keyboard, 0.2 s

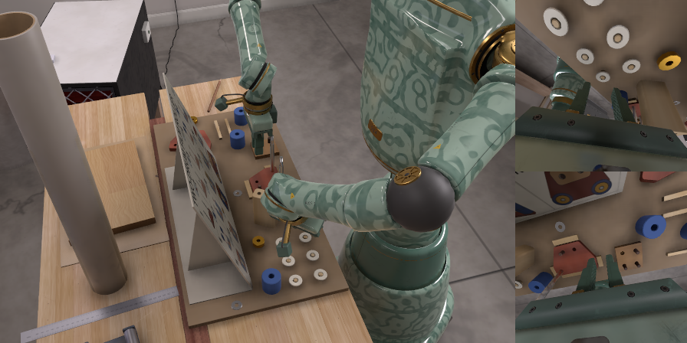R -28 872 986, -3 100 -1, -23 0 97, 20. L 77 897 742, 23 89 38, -86 0 51, 39. Base. Camera 959, -2 70 72, 100 3 0

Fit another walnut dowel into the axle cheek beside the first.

R> d17 f4 w32 i1 l1
